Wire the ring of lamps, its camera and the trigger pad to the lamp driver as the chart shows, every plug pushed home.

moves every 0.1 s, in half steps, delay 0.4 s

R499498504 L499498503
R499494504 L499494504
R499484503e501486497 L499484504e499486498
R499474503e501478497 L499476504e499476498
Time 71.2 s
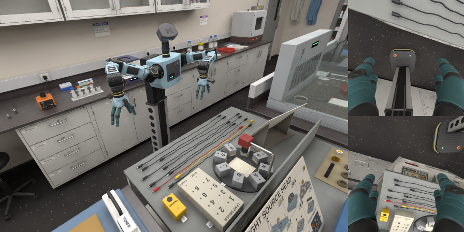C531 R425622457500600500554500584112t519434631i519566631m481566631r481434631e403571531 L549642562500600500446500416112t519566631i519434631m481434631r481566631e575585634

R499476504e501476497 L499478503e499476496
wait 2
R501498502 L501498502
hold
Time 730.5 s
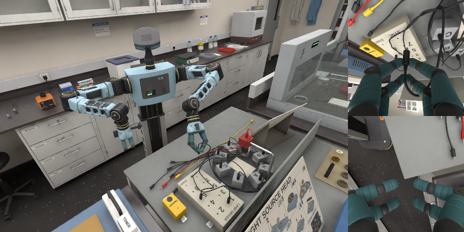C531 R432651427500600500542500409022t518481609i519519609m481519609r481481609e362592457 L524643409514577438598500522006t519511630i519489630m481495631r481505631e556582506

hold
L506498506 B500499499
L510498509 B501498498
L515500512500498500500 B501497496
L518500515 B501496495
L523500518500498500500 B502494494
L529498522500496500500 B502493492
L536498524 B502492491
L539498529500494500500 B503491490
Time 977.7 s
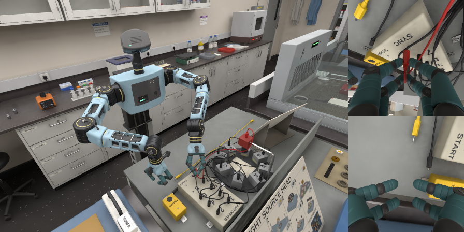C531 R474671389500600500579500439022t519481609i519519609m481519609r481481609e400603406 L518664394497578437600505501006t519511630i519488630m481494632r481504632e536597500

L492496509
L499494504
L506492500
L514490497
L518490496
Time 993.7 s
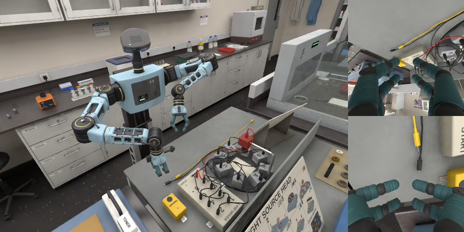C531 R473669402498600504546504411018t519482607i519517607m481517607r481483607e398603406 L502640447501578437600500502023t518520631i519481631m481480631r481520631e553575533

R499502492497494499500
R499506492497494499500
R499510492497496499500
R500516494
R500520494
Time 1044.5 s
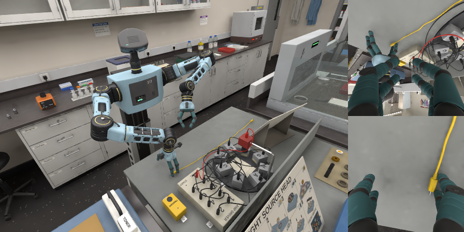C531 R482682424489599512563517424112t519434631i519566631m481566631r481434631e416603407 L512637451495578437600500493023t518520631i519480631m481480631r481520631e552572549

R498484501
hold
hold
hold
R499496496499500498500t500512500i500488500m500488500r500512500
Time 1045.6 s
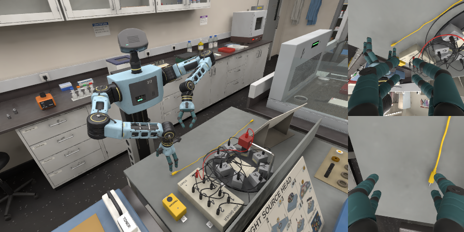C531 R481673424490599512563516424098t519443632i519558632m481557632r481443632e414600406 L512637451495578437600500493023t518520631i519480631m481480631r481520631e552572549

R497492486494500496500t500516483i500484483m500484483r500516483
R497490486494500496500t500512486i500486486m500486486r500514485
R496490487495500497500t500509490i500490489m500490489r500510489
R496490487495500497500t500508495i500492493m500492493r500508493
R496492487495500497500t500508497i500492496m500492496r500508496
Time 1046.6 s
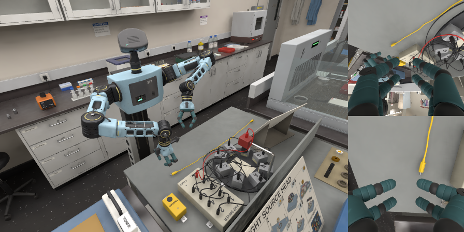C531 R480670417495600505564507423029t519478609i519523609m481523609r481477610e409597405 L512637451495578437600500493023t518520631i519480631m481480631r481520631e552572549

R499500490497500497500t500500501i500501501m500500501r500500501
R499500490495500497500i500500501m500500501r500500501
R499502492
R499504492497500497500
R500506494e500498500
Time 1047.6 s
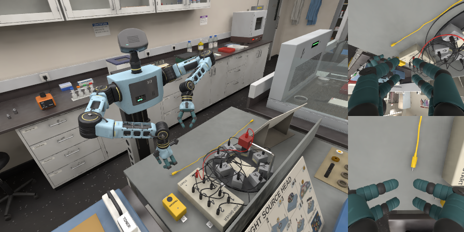C531 R481670411500600500564500423022t519481609i519519609m481519609r481481609e407597405 L512637451495578437600500493023t518520631i519480631m481480631r481520631e552572549

R503514497
R503514497
R501516497
R501516497
R501514497
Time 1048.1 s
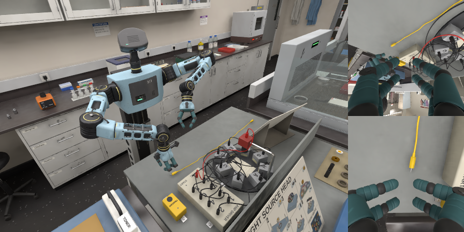C531 R481673410500600500564500423021t519481609i519519609m481519609r481481609e408598405 L512637451495578437600500493023t518520631i519480631m481480631r481520631e552572549

R501508497
hold
hold
hold
R508518506500510500500
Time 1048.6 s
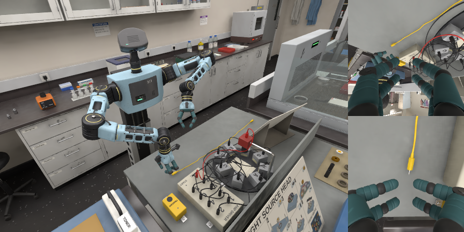C531 R482677409500600500564500423021t519481609i519519609m481519609r481481609e409599405 L512637451495578437600500493023t518520631i519480631m481480631r481520631e552572549

R517538507500520500500
R520548508500522500500
R517544507497518499500
R509536508497512499500
R504530505
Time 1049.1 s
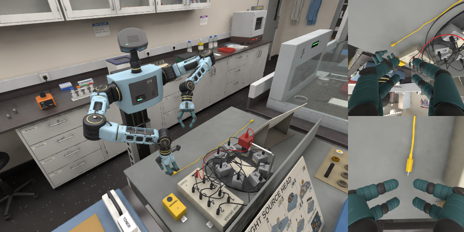C531 R483679409500600500561500421021t519481609i519519609m481519609r481481609e410600405 L512637451495578437600500493023t518520631i519480631m481480631r481520631e552572549

R501526504499504498500
R499522503
R498518501
R498512501e509500501
R498508501
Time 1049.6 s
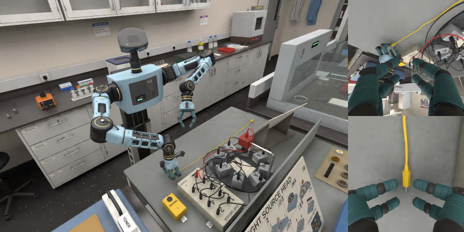C531 R486688410500600499552500415021t519481609i519519609m481519609r481481609e415605407 L512637451495578437600500493023t518520631i519480631m481480631r481520631e552572549

hold
R498504501
Ri500501500
hold
Rt500504500i500495500m500495500r500505500
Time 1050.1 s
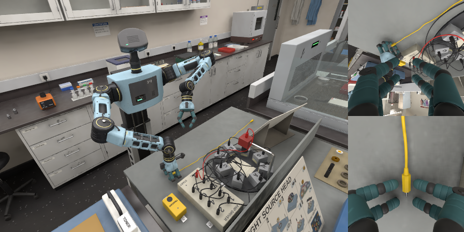C531 R486691410500600499551499414021t519481609i519519609m481519609r481481609e416606408 L512637452495577437600500493023t518520631i519480631m481480631r481520631e552572549

Ri500495500
Rt500505500m500495500
Rt500504501i500496501m500495501r500504501
Rt500504501i500496501m500496501r500504501
Rt500499501i500501501m500496501r500504501
Ri500501500m500495500r500505500
Rm500495500r500505500
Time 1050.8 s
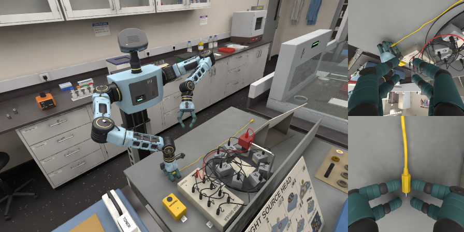C531 R486692410500600499552499414012t519486608i519514608m481514608r481486608e416606408 L512637451495578437600500493023t518520631i519480631m481480631r481520631e552572549

Rm500495500r500505500
Rt500501500i500498499m500499499r500501499
Rt500504498i500493496m500495496r500505496
Rt500507495i500489492m500491492r500509492
Rt500507495i500488492m500490491r500510491
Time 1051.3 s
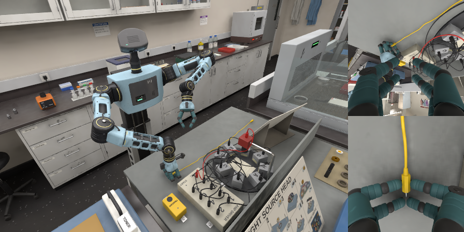C531 R487692410500600499551499414011t519487609i519514609m481507609r481492609e416606408 L512637451495578437600500493023t518520631i519480631m481480631r481520631e552572549

Rt500507496m500490492r500510492
hold
Rr500509493
hold
hold
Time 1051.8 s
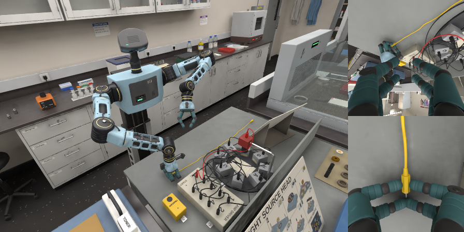C531 R486692410500600499552499414007t519488607i519512607m481505607r481494607e416607408 L512637451495578437600500493023t518520631i519480631m481480631r481520631e552572549

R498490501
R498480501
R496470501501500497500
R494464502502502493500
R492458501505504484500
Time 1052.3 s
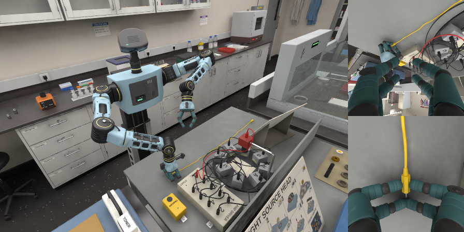C531 R486692410500600499552499414007t519488607i519512607m481505607r481495607e416607408 L512637451495578437600500493023t518520631i519480631m481480631r481520631e552572549

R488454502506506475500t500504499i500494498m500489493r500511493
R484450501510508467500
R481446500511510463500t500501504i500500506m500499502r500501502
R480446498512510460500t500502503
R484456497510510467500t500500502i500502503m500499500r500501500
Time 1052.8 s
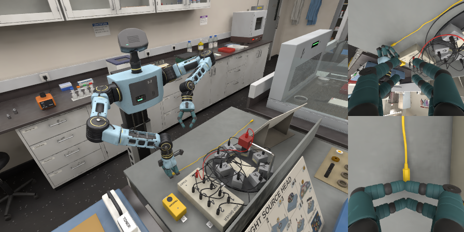C531 R486684410507600501550498413000t519493605i519505603m481505607r481495607e411604406 L512637451495577437600500493023t518520631i519480631m481480631r481520631e552572549

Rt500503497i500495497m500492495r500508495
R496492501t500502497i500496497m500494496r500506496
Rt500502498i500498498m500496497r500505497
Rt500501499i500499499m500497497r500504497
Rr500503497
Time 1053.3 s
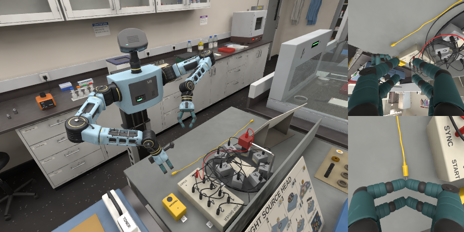C531 R483673410534594507542492409000t519493609i519506609m481506610r481494610e390602405 L511637451495578437600500493023t518520631i519480631m481480631r481520631e552572549

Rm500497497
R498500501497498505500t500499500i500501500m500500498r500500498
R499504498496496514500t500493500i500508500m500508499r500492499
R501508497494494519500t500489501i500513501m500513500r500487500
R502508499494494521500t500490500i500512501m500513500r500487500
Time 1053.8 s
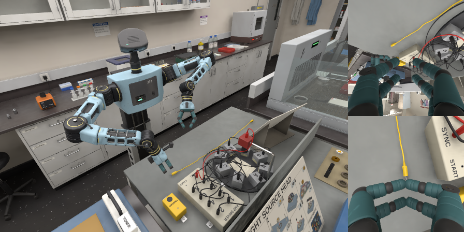C531 R483673410535594508541492409000t519493609i519506608m481506610r481494610e390602405 L512637451495578437600500493023t518520631i519480631m481480631r481520631e552572549

R499508498493494523500m500508500r500492500
R499508498493494523500
R499508498493492523500i500501500r500499500
R499508498494492521500
R501506497494494521500m500499500r500501500
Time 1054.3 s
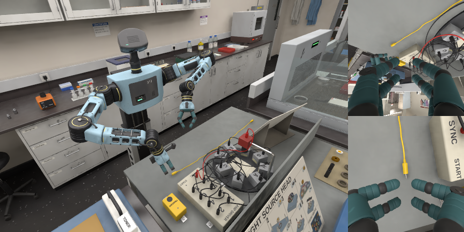C531 R483675409523597506545494411019t519482609i519517609m481518609r481482609e395601405 L512637451495578437600500493023t518520631i519480631m481480631r481520631e552572549

R501506497494494521500
R500504500495496516500
hold
hold
hold
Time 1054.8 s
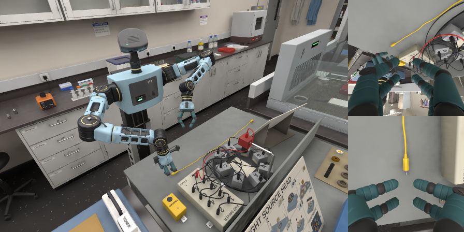C531 R483677408506600502551499414022t519481609i519519609m481520609r481480609e404601405 L512637451495578437600500493023t518520631i519480631m481480631r481520631e552572549

R506520506
R516538511
R519548513497498499500
R516546511
R509538508e519516506
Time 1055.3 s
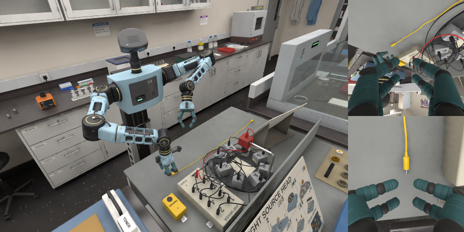C531 R482677408500600500552500415022t519481609i519519609m481519609r481481609e409601405 L512637451495578437600500493023t518520631i519480631m481480631r481520631e552572549

R504532505e516510505
R501526504
R499520503
R498516501
R498514501
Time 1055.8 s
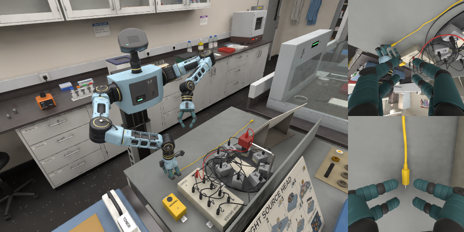C531 R486687410500600499553499415022t519481609i519519609m481519609r481481609e414605407 L512637451495578437600500493023t518520631i519480631m481480631r481520631e552572549

hold
hold
hold
Rt500500501
hold
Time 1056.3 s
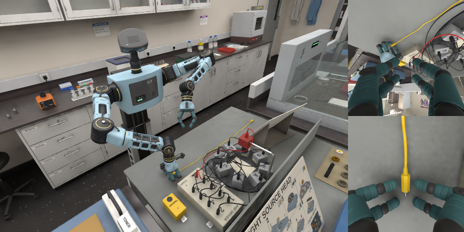C531 R486691410501600499553499415022t519481609i519519609m481519609r481481609e415607408 L512637451495577437600500493023t518520631i519480631m481480631r481520631e552572549

Rt500504501i500495500m500495500r500504501
hold
Rt500504500i500495500m500495500r500504500
Rt500504500i500495500m500495500r500504500
Rt500504501i500495501m500495501r500504501
Rt500499501i500501501m500496501r500504501
Rm500495501r500504501
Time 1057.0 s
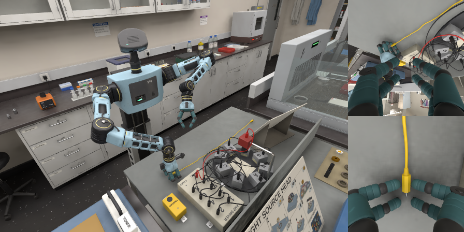C531 R486692410501600499553499415014t519485609i519515609m481515609r481485608e415607408 L512637452495577437600500493023t518520631i519480631m481480631r481520631e552572549

Rm500495500r500505500
Rm500495500r500505500
Rr500505500
Rt500502499i500496498m500497498r500503498
Rt500506497i500491494m500493494r500507494
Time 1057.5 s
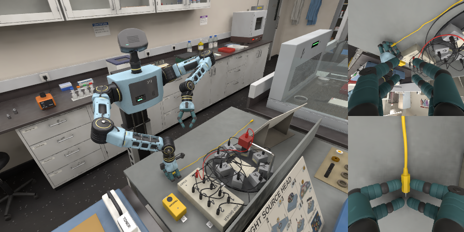C531 R487691410501600499553499415011t519486609i519514609m481508609r481490609e415607408 L512637451495578437600500493023t518520631i519480631m481480631r481520631e552572549

Rt500508494i500487491m500489490r500510490
Rt500507495i500489492m500490491r500510491
Rt500507496i500489493m500490492r500510492
hold
hold
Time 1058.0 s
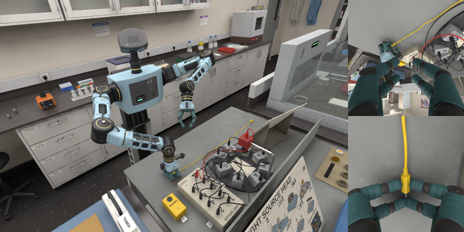C531 R486692410501600499553499415008t519488608i519512608m481505608r481494608e415607408 L512637451495578437600500493023t518520631i519480631m481480631r481520631e552572549

R496496501
R496492501
R498488501
R499484503
R499482503
R499480503
R501478502
R501478504
